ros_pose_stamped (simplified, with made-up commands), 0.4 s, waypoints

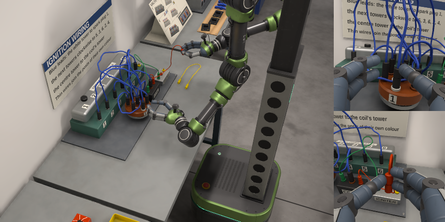R 377 -53 206, 96 18 -24, 21 -97 12, 5, tips 0 -13 145, 12 10 147, -12 10 147. L 394 317 136, 98 -10 16, -10 -99 0, 28, tips 0 23 146, 12 -22 147, -12 -22 147. Base. Camera -205 1598 1420, 28 -68 -68, -93 -38 0
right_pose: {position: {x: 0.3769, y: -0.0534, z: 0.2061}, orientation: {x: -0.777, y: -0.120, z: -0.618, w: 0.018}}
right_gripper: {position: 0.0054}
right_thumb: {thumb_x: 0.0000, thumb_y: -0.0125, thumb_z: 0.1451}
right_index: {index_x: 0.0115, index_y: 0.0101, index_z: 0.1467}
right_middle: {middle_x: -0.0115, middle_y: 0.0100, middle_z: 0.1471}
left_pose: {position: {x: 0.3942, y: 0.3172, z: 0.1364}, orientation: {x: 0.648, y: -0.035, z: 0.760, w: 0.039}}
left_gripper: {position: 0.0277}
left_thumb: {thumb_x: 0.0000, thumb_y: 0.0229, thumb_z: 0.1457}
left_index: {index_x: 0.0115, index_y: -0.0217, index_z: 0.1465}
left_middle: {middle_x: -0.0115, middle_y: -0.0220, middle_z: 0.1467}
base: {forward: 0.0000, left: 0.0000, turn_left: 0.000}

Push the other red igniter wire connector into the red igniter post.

right_pose: {position: {x: 0.4040, y: -0.0548, z: 0.1189}, orientation: {x: -0.720, y: -0.082, z: -0.689, w: -0.007}}
right_gripper: {position: 0.0000}
right_thumb: {thumb_x: 0.0000, thumb_y: -0.0062, thumb_z: 0.1429}
right_index: {index_x: 0.0115, index_y: 0.0058, index_z: 0.1450}
right_middle: {middle_x: -0.0115, middle_y: 0.0040, middle_z: 0.1450}
left_pose: {position: {x: 0.3944, y: 0.3173, z: 0.1363}, orientation: {x: 0.648, y: -0.034, z: 0.760, w: 0.039}}
left_gripper: {position: 0.0274}
left_index: {index_x: 0.0115, index_y: -0.0211, index_z: 0.1464}
